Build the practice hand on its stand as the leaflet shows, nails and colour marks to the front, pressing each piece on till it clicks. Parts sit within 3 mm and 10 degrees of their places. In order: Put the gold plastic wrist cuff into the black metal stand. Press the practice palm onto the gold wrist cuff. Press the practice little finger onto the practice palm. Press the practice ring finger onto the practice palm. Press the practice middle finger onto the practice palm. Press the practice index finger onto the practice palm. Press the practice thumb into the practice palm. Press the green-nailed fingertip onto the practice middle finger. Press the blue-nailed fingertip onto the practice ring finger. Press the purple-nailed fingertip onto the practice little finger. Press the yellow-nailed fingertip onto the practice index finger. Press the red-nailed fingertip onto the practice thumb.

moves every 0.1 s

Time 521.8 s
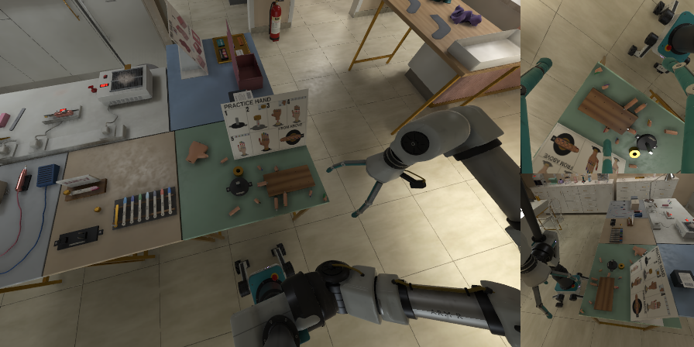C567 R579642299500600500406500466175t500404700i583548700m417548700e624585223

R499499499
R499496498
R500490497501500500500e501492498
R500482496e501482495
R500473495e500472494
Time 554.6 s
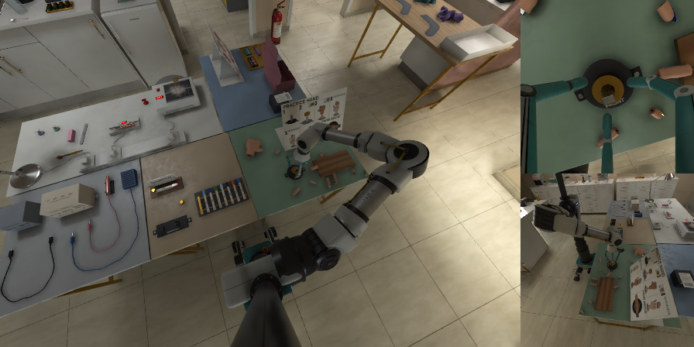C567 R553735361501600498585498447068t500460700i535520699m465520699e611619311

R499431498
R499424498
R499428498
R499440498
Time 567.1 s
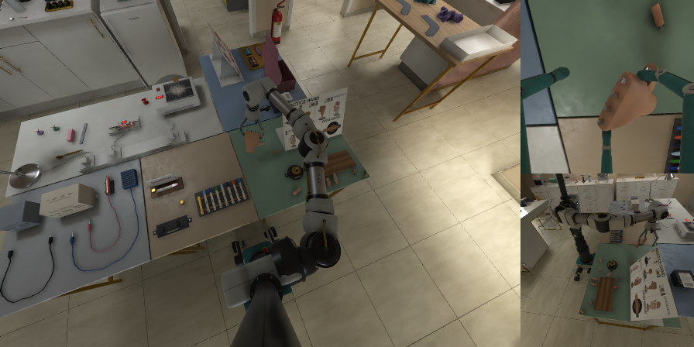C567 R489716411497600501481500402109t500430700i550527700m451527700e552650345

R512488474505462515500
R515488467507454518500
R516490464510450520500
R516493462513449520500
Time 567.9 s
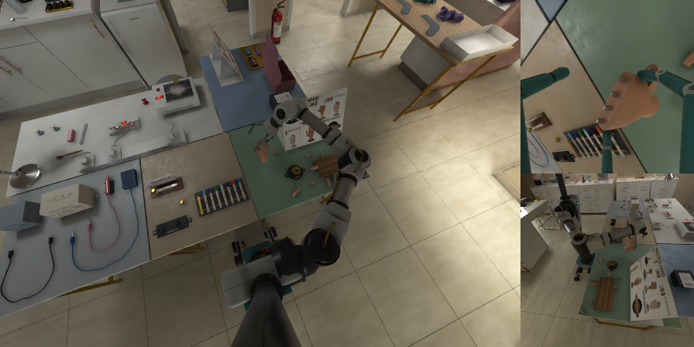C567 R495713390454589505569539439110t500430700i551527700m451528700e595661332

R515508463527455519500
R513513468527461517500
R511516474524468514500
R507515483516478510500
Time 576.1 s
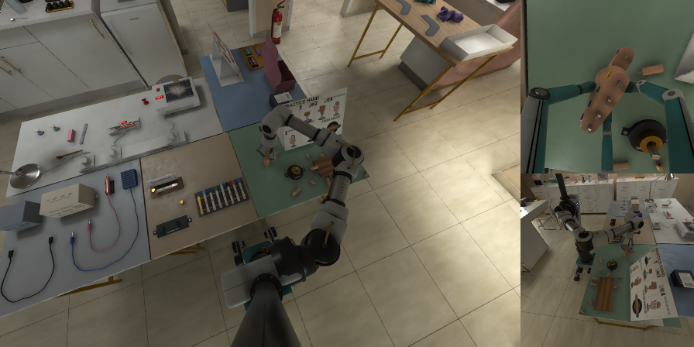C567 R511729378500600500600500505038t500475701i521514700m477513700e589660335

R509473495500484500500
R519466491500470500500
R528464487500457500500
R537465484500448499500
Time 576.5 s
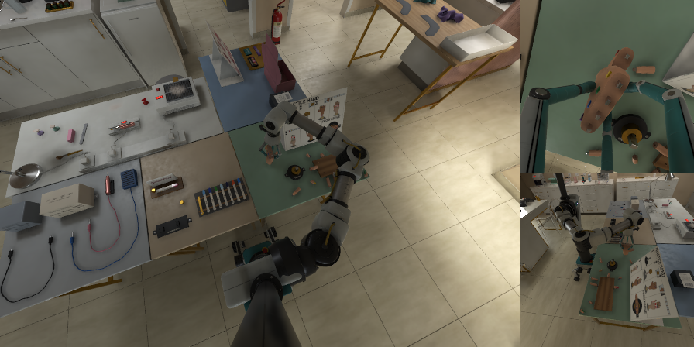C567 R516721376500600500595500531038t500475701i521514700m477513700e594657333

R542467481500443499500
R545471480500441499500
R547475479499440500500
R548479479499440500500
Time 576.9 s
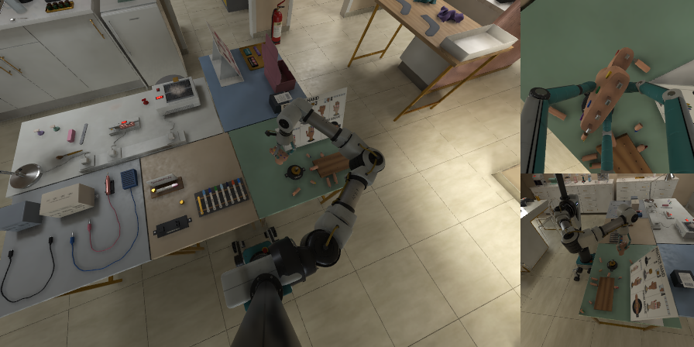C567 R530711371500600501557499582038t500475701i520514700m477513700e605654326

R549482478499441499500e540494465
R549487478500441499500
R547492479500444499500
R539498482499453499500
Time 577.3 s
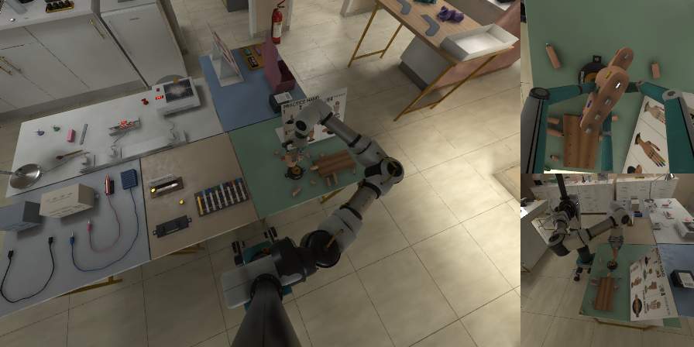C567 R545707364500600501496499600038t500475701i520514700m477513700e617652314

R529501487499465499500
R516502492499479499500
hold
hold
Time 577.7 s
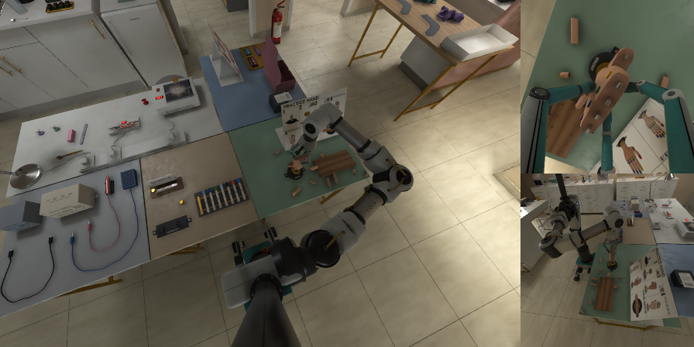C567 R553708361501600500465500594038t500475701i520514700m477513700e621653308

R500498498
hold
hold
R499503499
R499508499
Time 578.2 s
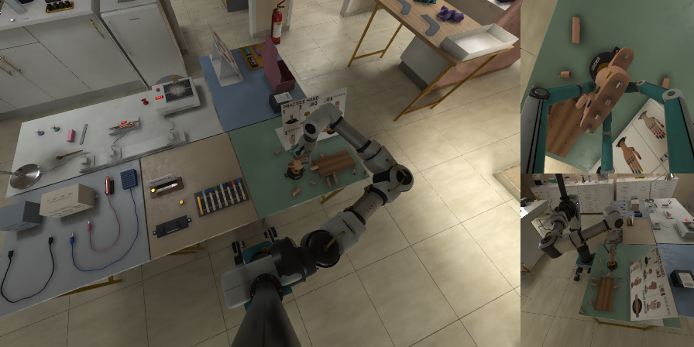C567 R553708361501600500465500594038t500475701i520514700m477513700e622653308

R499512499
R499512499
R499511498
R499509498
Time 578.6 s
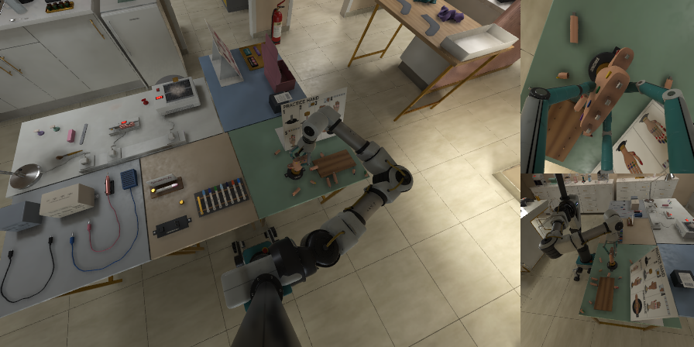C567 R553712361501600500465500594038t500475701i520514700m477513700e622654308

R500506499
R499504499
hold
R499504499
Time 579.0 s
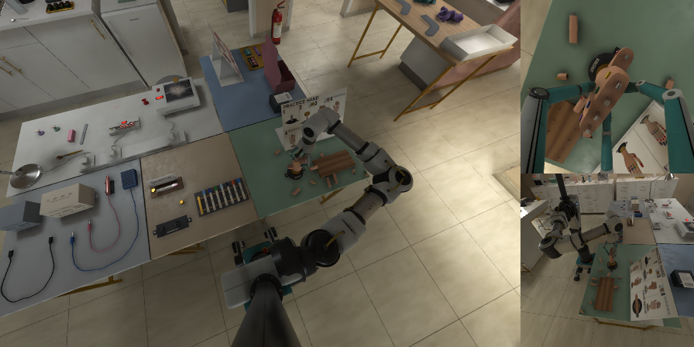C567 R553713362501600500465500594038t500474701i520513699m477512700e622654308

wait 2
R500501500
R500499500
R500497500
R500497500
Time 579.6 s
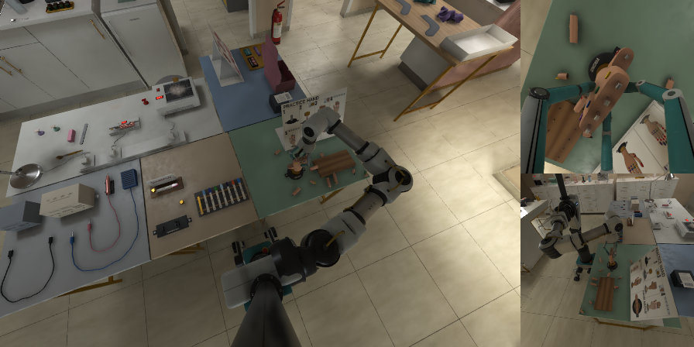C567 R553713362501600500465501594038t500474701i520513700m477512700e622654308

R500499500
R500501499
R499503499
R499504499
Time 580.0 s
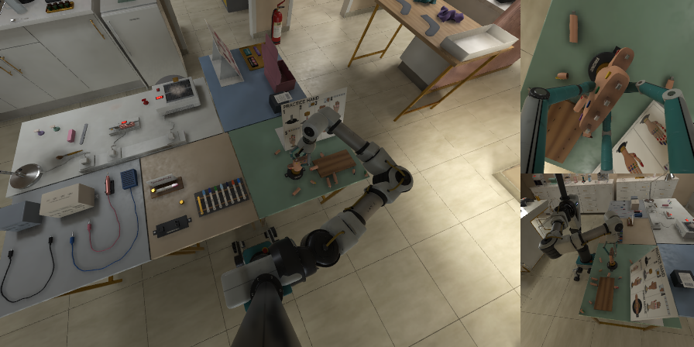C567 R553713362501600500465500594038t500474701i520513699m477512700e622654308

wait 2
R500502499
R500499499
R500497499
R501497499501499500500
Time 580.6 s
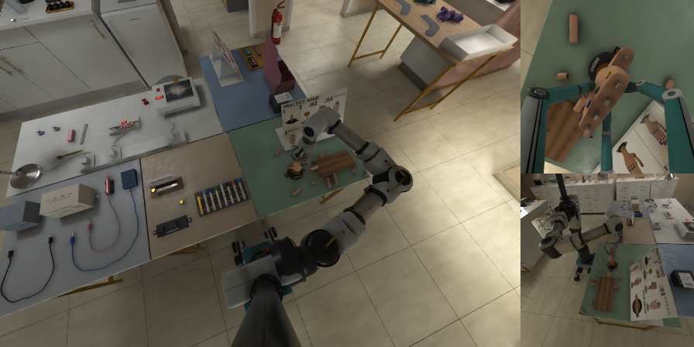C567 R553713362501600500465501594038t500474701i520513700m477512700e622654308

R500498498501498500500
R500500498501497500500
R500501498500501500500
R500502498500505500500
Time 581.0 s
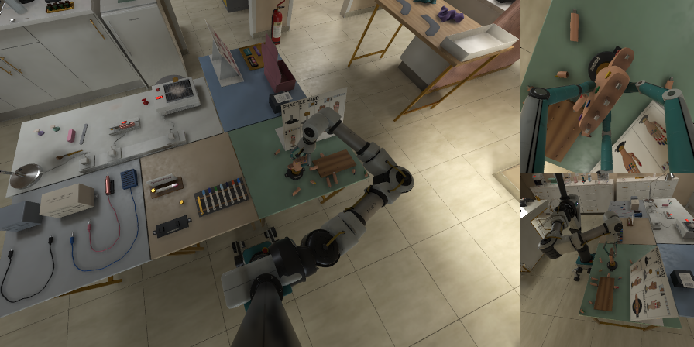C567 R554713362501600501463500593038t500474701i520513699m477512700e623654308

R500503499500504500500
R499504499500500500500
R499504499
hold
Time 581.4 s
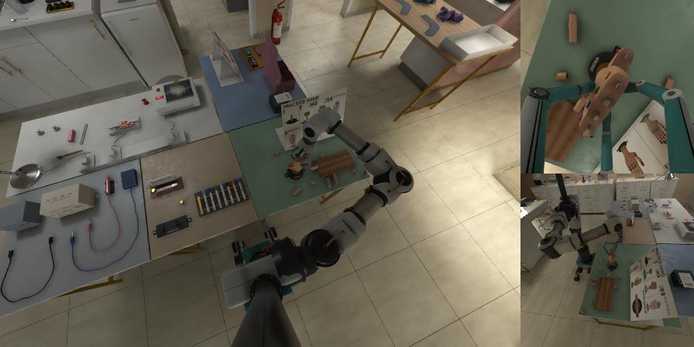C567 R554713362501600501465500594038t500474701i520513699m477512700e623654308

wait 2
R500502498
R500499498
R499498498
R499497498
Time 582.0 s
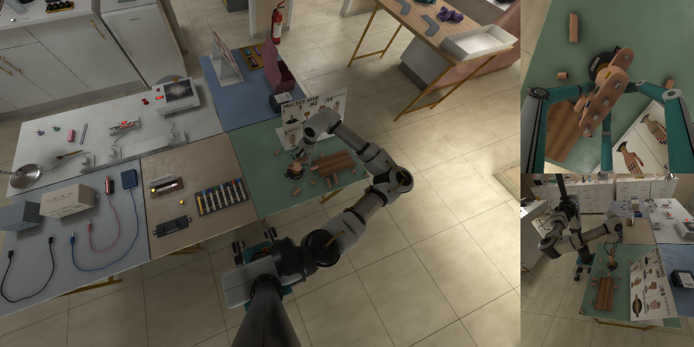C567 R554713362501600501465500594038t500474701i520513699m477512700e623654308

R499498497500498500500
R499500497500497500500
R499501498500501500500
R499502498500505500500
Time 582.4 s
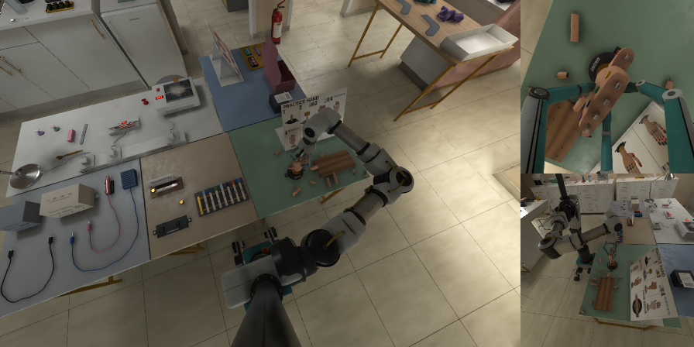C567 R553713361501600501463500593038t500474701i520513699m477512700e623654307

R499503499500504500500
R499504499500500500500
hold
hold
